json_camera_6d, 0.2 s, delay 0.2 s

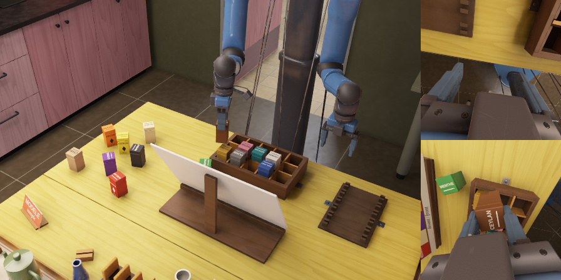R 45 -62 1579, -2 84 54, 16 -53 83, 44. L 456 25 1552, 0 80 59, -84 -32 44, 94. Base. Camera 1074, 0 -80 -60
{"right": {"position": [0.045, -0.062, 1.579], "rotation": [-0.987, -0.101, 0.126, 0.160, -0.535, 0.830], "gripper": 0.044}, "left": {"position": [0.456, 0.025, 1.552], "rotation": [-0.543, 0.500, -0.675, -0.839, -0.323, 0.437], "gripper": 0.094}, "base": [0.000, 0.000, 0.000]}

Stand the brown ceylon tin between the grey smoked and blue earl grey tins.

{"right": {"position": [0.115, -0.023, 1.525], "rotation": [-0.910, -0.247, 0.333, 0.415, -0.539, 0.733], "gripper": 0.041}, "left": {"position": [0.456, 0.026, 1.552], "rotation": [-0.543, 0.500, -0.674, -0.839, -0.323, 0.437], "gripper": 0.094}, "base": [0.000, 0.000, 0.000]}
